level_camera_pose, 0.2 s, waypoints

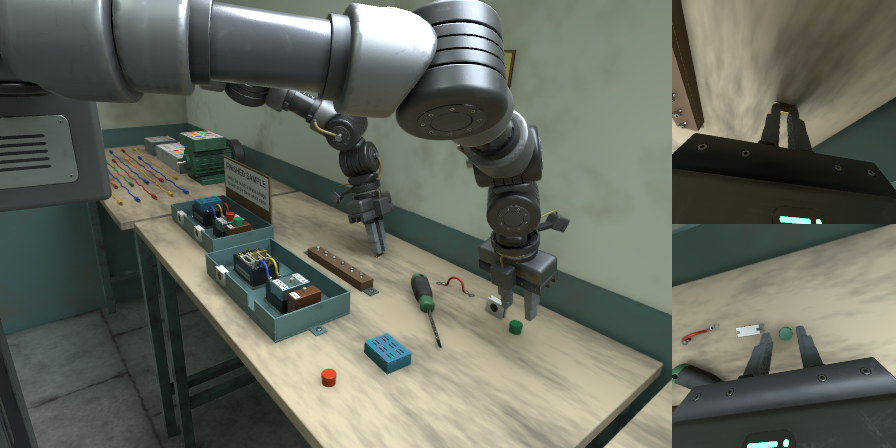R 317 401 657, 28 94 20, 59 0 -81, 34. L 110 432 957, 25 94 -23, 67 0 74, 12. Camera 1272, 1 36 93, 100 -2 0
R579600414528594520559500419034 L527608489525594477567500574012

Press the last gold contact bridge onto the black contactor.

R579600414528594521559500419034 L527606489525594478567500574000
